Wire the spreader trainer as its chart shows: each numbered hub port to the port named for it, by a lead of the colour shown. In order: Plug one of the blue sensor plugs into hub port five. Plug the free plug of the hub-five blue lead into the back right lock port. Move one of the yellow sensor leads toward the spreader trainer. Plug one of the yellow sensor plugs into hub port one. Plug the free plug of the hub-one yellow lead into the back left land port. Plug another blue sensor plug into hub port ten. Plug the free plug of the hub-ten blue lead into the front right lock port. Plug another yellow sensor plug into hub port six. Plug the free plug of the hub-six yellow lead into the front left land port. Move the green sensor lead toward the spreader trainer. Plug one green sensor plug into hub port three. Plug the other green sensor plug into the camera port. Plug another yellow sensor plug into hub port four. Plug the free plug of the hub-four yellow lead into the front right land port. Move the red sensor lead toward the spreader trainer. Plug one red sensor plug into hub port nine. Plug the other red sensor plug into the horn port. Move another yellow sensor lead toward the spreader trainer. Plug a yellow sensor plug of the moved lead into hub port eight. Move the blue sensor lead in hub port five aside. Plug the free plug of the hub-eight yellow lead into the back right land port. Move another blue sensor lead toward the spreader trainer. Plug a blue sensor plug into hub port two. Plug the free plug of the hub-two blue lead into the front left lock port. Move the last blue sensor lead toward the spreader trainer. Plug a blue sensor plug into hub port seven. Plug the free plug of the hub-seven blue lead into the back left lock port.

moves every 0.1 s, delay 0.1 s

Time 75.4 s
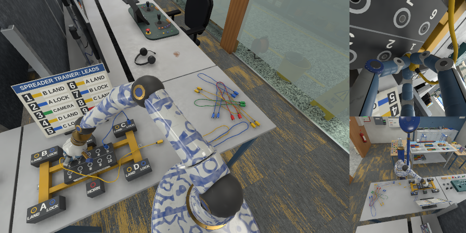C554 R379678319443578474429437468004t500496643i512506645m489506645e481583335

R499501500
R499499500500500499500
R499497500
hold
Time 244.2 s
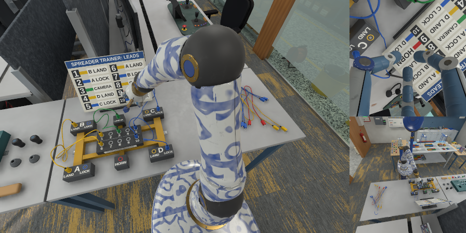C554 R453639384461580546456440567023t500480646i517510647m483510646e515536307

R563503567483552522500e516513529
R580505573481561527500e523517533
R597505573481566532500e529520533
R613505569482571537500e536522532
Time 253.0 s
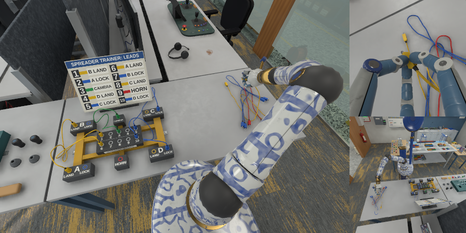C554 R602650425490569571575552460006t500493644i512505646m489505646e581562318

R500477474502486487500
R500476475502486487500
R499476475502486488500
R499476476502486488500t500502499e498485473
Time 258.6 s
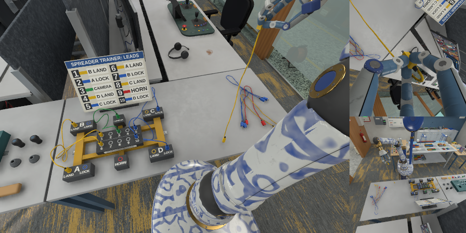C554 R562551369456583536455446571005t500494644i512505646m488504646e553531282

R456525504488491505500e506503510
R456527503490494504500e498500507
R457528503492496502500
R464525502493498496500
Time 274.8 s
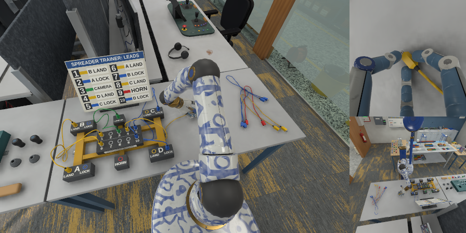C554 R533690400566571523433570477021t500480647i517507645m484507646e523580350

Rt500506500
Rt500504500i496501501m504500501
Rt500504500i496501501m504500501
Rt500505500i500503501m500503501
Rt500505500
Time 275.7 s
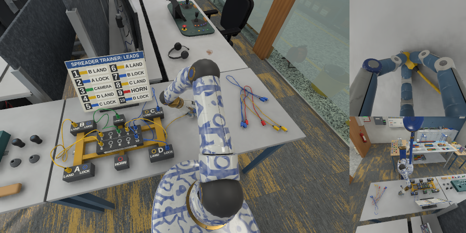C554 R533690400567571523433570477008t500490646i513504646m488504646e523580350

R500493500m516494491
R500485500t500508496
R500480500t500506497i484494491m517494491
R500479500t500505498i483494491
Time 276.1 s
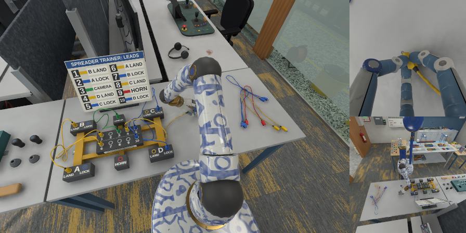C554 R533686400566571523433570477005t500493644i512504646m488504646e524578349

R500480500
R500483500
R500489500
Ri483495491m518495490
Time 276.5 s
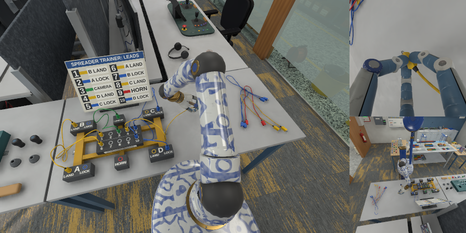C554 R533678400566571523433570477005t500493644i512504646m488504646e525572346

hold
hold
hold
R498496498503503501500
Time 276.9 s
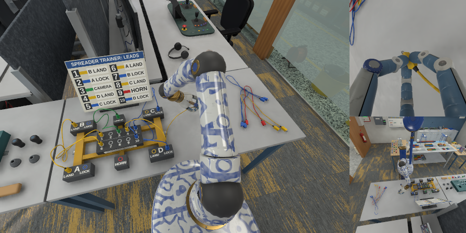C554 R533678400566571523433570477005t500493644i512504646m489504646e525571346

R496492496505507502500m518495490
R494488493508510503500t500504498i482496491e501492496
R493485492510512504500
R493483491511514504500
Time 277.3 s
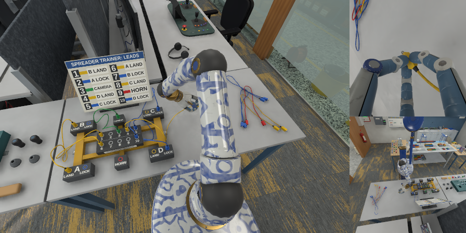C554 R531674398566571522428569491005t500493644i512504646m489504646e525569345

R492483490511515504500
R491483491511515504500m518496490
R491483491511514504500
R492483491511514504500
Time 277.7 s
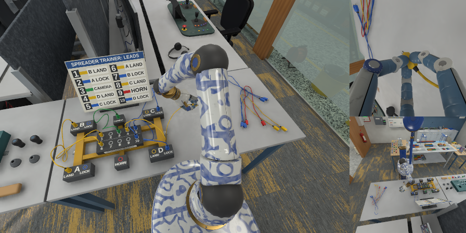C554 R528667394566572520425564519005t500493644i512505646m489504646e523563341

R492484491511514504500i482496490
R492484490511515504500t500503498
R491484490511515504500
R491486490511515503500m519496490
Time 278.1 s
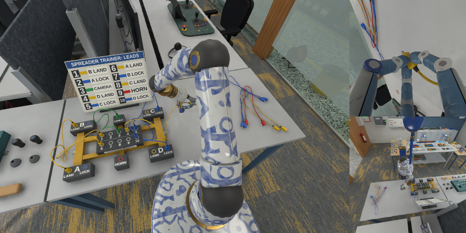C554 R524660390566573519428553545005t500493644i512505646m489504646e522558336

R491487489511515503500t500503499
R490488489511514503500i481496490
R490489488511514504500
R490490488511515504500
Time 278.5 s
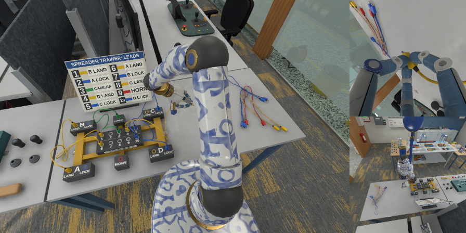C554 R520654385566573517438540567005t500493644i512505646m489504646e519554332

R489490488511515503500t500502499e497495493
R488491487511515503500
R489492487511515503500
R488492487511514503500
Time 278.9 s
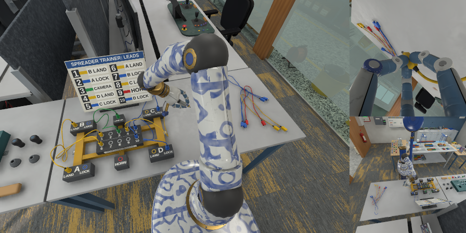C554 R515650379566574515453524585006t500493645i512505646m489504646e517550328

R488492486511514503500
R489493486511515503500m519496489
R488494486511515503500i481497489
R487495486510515502500t500501499
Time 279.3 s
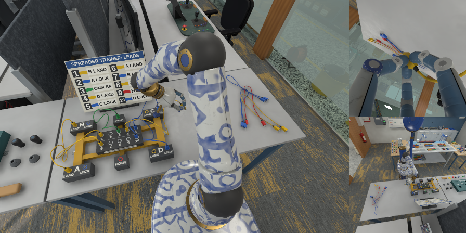C554 R510647374566574514473507596006t500493645i512505646m489504646e515548325

R487495486511515502500i480497489
R487495485511515503500t500501500
R488495485511515503500
R487496485511515502500
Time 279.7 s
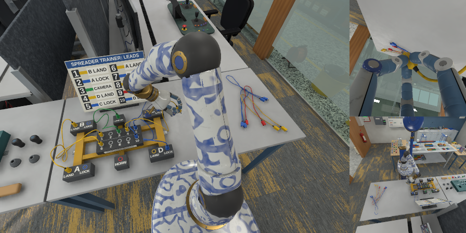C554 R504645367565575512494489599006t500492645i512505646m489504646e511546321

R487497485511515502500m520496489
R487497485511514502500
R487497484511515502500
R486498484510515502500
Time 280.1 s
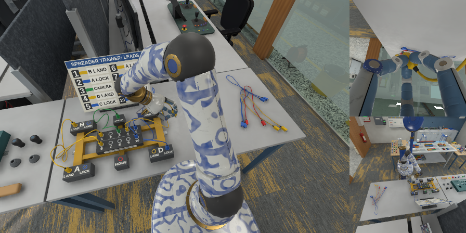C554 R498644361565575510516473595006t500492645i512505646m489504646e508545318

R486498485511515502500m520497489
R487498485511515502500e495499496
R487497484511515502500e495499496
R487497484511515502500
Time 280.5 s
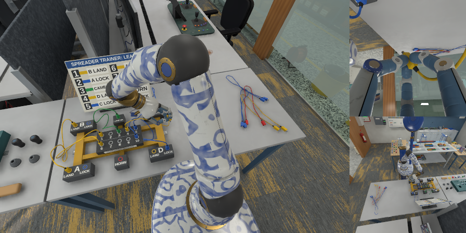C554 R492643354565575508538458583006t500493645i512505646m489505646e505544316

R486497484511515502500
R486498484511515501500
R486498485510515501500
R486498485510515501500
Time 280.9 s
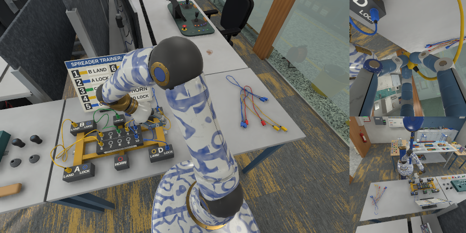C554 R486642347565576506555447564006t500493645i512505646m489505646e501544313

R487499484511515501500
R487500484511515501500
R487501485511515502500
R487504485511515501500
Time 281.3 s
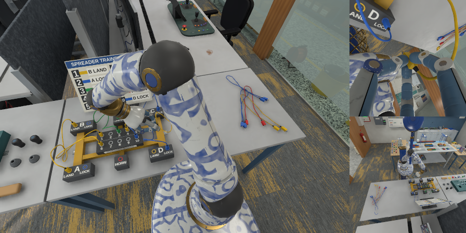C554 R480642340565576504568439540006t500493645i512505646m489505646e498544310

R487507485511515501500
R486513485510514501500
R487519486510513501500
R491526489507510500500
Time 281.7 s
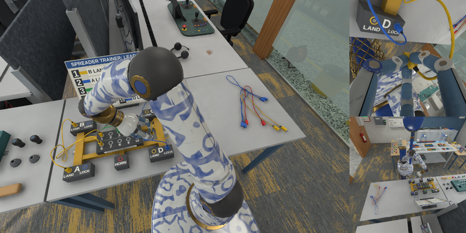C554 R474646334564576503575436515006t500493645i512505646m489505646e493546309

R495531493504506500500
R498534497
R500534499e482514500
R501530500500500501500t500508496i484493492m516493491e481513495
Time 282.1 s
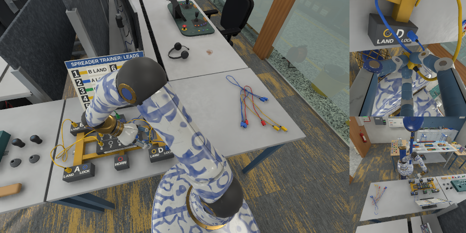C554 R473660331565576502576435505006t500493645i512505646m489505646e485552311

R500525500e483511495
R500515500e490506497
hold
Rm517493491
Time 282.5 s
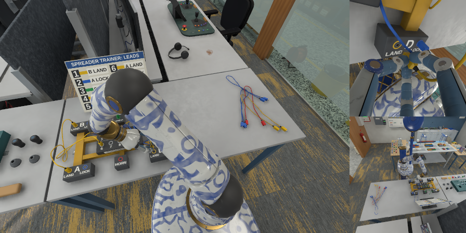C554 R473669331565576502576435505005t500494644i512504646m489504646e478557309

hold
hold
R502504500501499501500
R503508499502499502500e496500494
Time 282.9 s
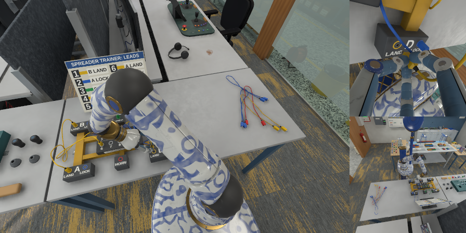C554 R473669331564577502576436505005t500494644i512504646m489504646e478557309

R502509498502499501500e494501492
R501508499501499501500e494502493
R501508500e494503495
R501507500e494503495
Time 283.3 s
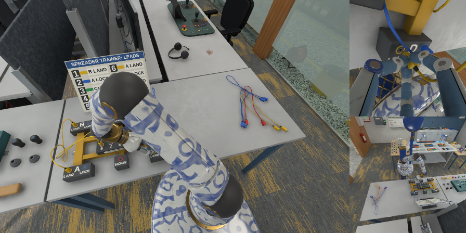C554 R473673331563578504577437505005t500494644i512504646m489504647e476558307

R500506500e494504496
R500506500e495503496
hold
R500503500
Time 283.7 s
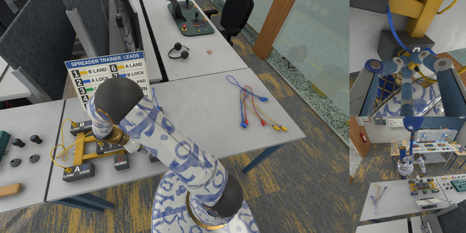C554 R473675331563578504577437505004t500495644i512505646m489505647e473559305

hold
hold
hold
R501504500501499499500
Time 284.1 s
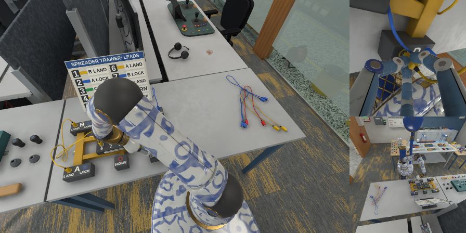C554 R473675331563578505577437505004t500495644i512505646m489505647e473559305

R501505500e493505495
hold
R501504500500500500500
hold
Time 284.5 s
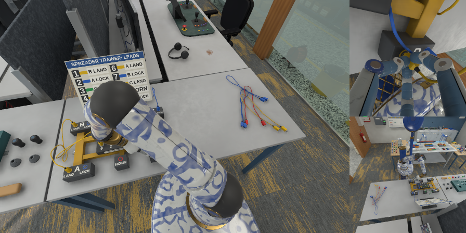C554 R473675331564577506577436505004t500495644i512505646m489505647e472560303

hold
R501505500500500500500t500510494i477488485m523488485
R501507500t500512493i475487484m525487483e494505497
R501508500i475487483e493505495
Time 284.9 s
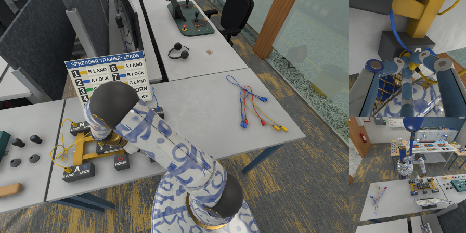C554 R473676331564576506576436505003t500497643i512506646m489505646e471560303

R502509500e494505496
R502508501e494505496
R502508500e494505497
R503508500e496505499
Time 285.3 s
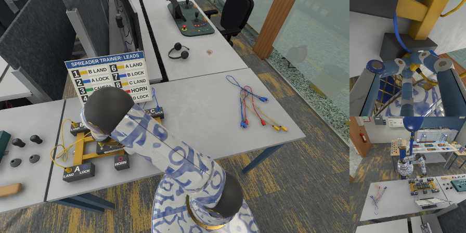C554 R473678331564577506576436505002t500499642i512506646m489505646e469562301

hold
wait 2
R503504500
R503502500
R503501500
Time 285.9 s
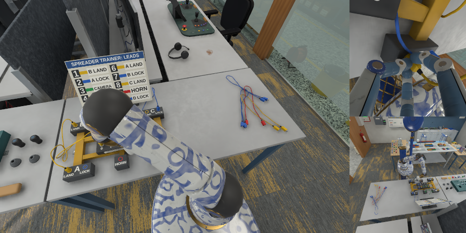C554 R473678331564577506576436505001t500500641i512506646m489505646e468562300

R503500500
hold
hold
Rm525488483
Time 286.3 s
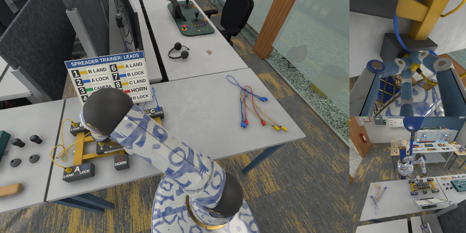C554 R473677331564577506577436505001t500499642i512505646m489504646e469561300

Rt500503497i482492488m518492488
Rt500491502i495499496m505500496
Rt500483504i504505500m495505500
Rt500482505i505506501m494507501
R501500500i505507501m494507501
Rt500487505
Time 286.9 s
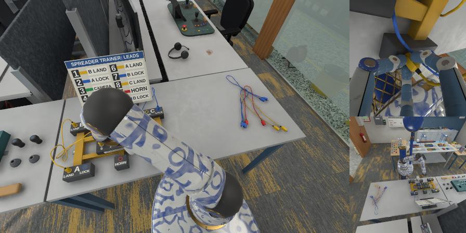C554 R473677331564577506576436505013t500489643i515507646m486507646e469562300

Rt500486505i501501500m499501500
R499501500t500485505
R495496500t500484505
R489491499t500483506
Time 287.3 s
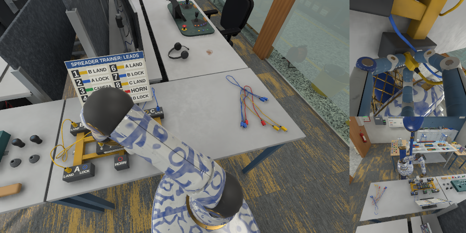C554 R474677331564577506576436505020t500487643i517510646m482511646e469561300

R487488499t500485505
R487484499
R489475499t500504499
R489466499t500510497
